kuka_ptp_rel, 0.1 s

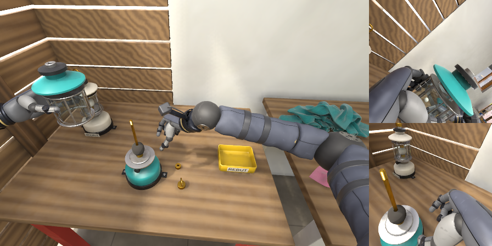R joints 69 36 -74 107 51 -57 77, 558 -1 930, -6 50 -87, 99 12 0, 34, tips 15 13 124, 15 80 125, 7 44 74, -10 40 66, -21 39 60. L joints 43 53 -27 82 142 -59 16, 574 235 1109, -26 -97 0, -96 26 -6, 73, tips 15 -3 124, 21 -91 125, 4 -91 125, -12 -89 122, -28 -91 108. Torso joints 647. Base. Head -9 41. Camera 134 -13 1367, 75 -12 -66, -16 -99 0

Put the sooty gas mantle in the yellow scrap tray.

R: PTP_REL {A1 0.43, A2 -2.24, A3 -1.39, A4 -0.80, A5 -1.62, A6 -0.16, A7 2.11}
R: GRIP(33.8)
L: PTP_REL {A1 -0.02, A2 0.04, A3 0.00, A4 0.13, A5 -0.02, A6 0.08, A7 0.05}
L: GRIP(58.0)
